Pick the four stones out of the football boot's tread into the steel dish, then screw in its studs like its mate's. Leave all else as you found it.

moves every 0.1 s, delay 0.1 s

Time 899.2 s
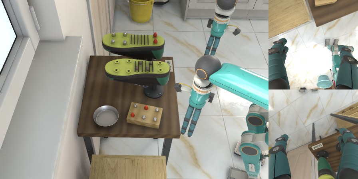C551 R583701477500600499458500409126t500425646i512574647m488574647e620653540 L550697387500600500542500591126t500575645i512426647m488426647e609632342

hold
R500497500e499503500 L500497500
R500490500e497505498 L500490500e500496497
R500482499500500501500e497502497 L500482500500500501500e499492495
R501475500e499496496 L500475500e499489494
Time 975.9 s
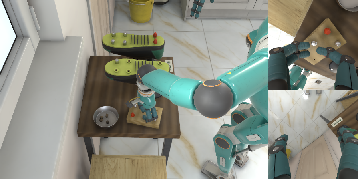C551 R576678519500600499435500424126t500425646i512574647m488574647e630633567 L509729409500600500452500588014t500516630i512485631m488485630e547633356

L497511500
L499507500
L500504500
L500503500
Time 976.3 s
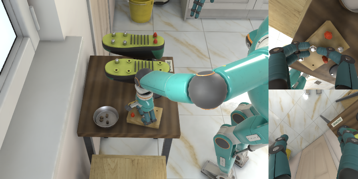C551 R576678519500600499435500424126t500425646i512574647m488574647e630633567 L508734409500600500451500587014t500516630i512485631m488485630e544631360

hold
hold
hold
Lt500495500i500505500m500505500
hold
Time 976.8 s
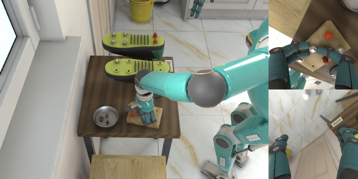C551 R576678519500600499435500424126t500425646i512574647m488574647e630633567 L508735409500600500451500587013t500516630i512485631m488485630e543631361

Lt500495500i500505500m500505500
Lt500501500i500505500m500505500
Lt500502499i500500499m500505500
Lm500506500
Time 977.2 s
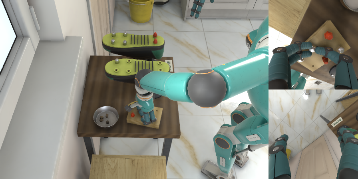C551 R576678519500600499435500424126t500425646i512574647m488574647e630633567 L508734409500600500451500587006t500514631i512490631m488490631e543631361

Lt500498498i500502499m500501499
Lt500494498i500504499m500502498
Lt500494498
Li500505498m500503497
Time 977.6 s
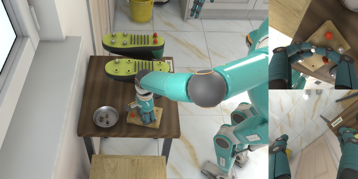C551 R576678519500600499435500424126t500425646i512574647m488574647e630633567 L508734409500600500451500587005t500513629i512490631m488492631e543631361

L500499500t500495497m500504497
L500497500
L500495500m500503498
L500492500
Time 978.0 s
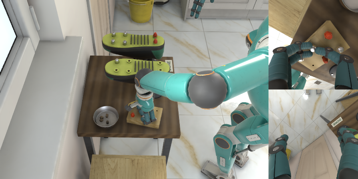C551 R576678519500600499435500424126t500425646i512574647m488574647e630633567 L508734409500600500451500587005t500513629i512490631m488492631e544631360

L500488500
L500484500
L500487500
L500494500
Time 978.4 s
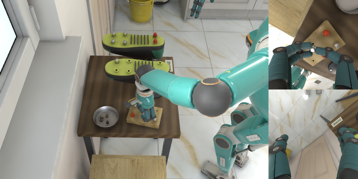C551 R576678519500600499435500424126t500425646i512574647m488574647e630633567 L508728409500600500451500587005t500513629i512490631m488492631e546633356

L500499500
hold
hold
L500486500500488500500
L500471500500475500500e510506488
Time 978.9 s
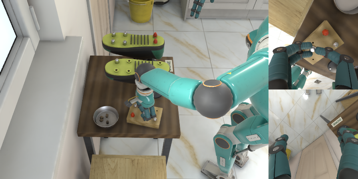C551 R576678519500600499435500424126t500425646i512574647m488574647e630633567 L508727409500600500449500586005t500513629i512490631m488492631e547634355

L500460500500462500500
L500454500499453500500i500506496m500504497
L498450502500449501500t500494497i500507496m500505497
L497452503500448500500
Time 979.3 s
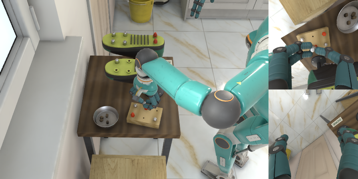C551 R576678519500600499435500424126t500425646i512574647m488574647e630633567 L508708409500600500410500543005t500513629i512490631m488492631e551637350

L489460513500448499500
L480470524499448499500
L473484533499448500500
L470495537500448500500
